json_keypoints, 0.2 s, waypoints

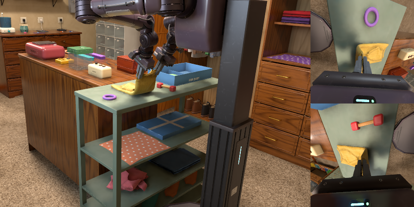R 377 -45 1018, 42 13 -90, -91 1 -42, 4. L 377 75 1017, 41 -13 -90, 91 0 42, 4. Base. Camera -659 1026 1362, 66 -68 -33, -71 -71 5
{"right": {"points": [326.4, -61.0, 1125.6, 387.3, -45.0, 1022.8, 365.7, -44.9, 1012.8]}, "left": {"points": [327.0, 91.2, 1125.2, 387.7, 75.0, 1022.2, 365.8, 75.0, 1012.1]}, "base": [0.0, 0.0, 0.000]}

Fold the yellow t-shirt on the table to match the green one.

{"right": {"points": [358.2, -61.0, 1141.2, 411.8, -45.6, 1034.5, 391.0, -45.5, 1026.3]}, "left": {"points": [358.7, 90.2, 1139.6, 412.0, 73.5, 1032.8, 391.1, 73.5, 1024.7]}, "base": [-0.1, 0.0, 0.000]}
